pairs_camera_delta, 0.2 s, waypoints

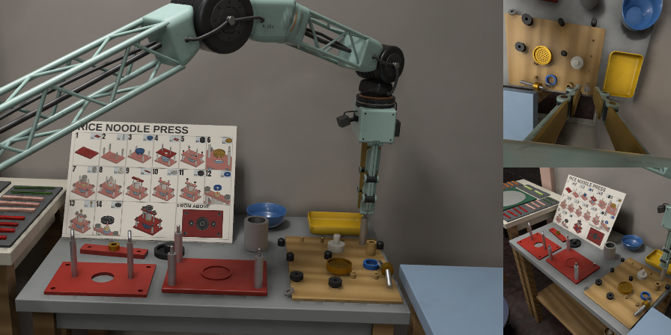R 278 84 1542, -3 95 30, 1 -30 96, 34. Camera 1406, 3 -95 -30

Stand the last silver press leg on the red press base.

position x=-1 y=+39 z=+12 rotation rx=-0.1 ry=-0.2 rz=+0.1
